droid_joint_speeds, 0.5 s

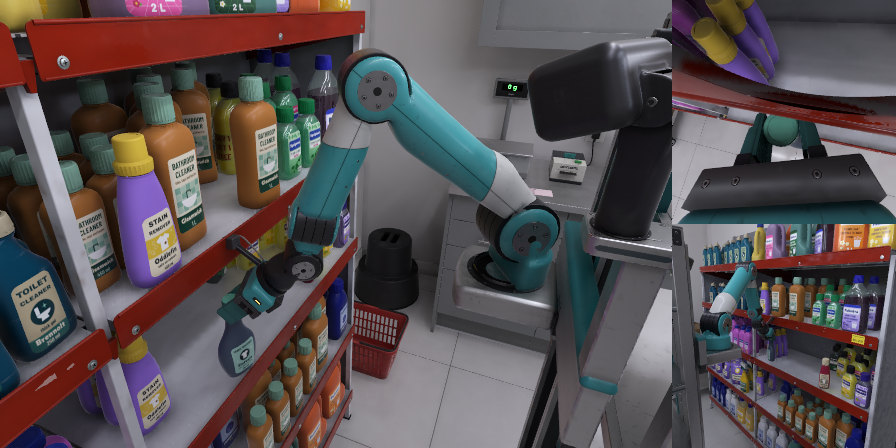R joints -28 43 124 9 -36 11, 699 109 212, 72 24 -65, 32 -95 0, 32. Torso joints 931. Camera 259 630 730, 35 -82 -46, -92 -40 1

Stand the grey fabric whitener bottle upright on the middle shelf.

[0.04, 0.32, -0.48, -0.02, 0.16, -0.04, 0.75, 0.000]
